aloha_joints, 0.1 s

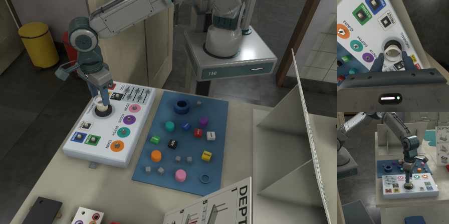R joints 31 50 -49 81 38 67 -34, 358 -513 96, -1 1 -100, -77 -63 0, 47. Torso joints 478. Camera 959 -400 645, -67 12 -73, 17 99 1
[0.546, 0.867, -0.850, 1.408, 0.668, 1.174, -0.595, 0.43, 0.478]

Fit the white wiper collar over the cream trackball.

[0.553, 0.874, -0.847, 1.405, 0.670, 1.167, -0.601, 0.34, 0.478]
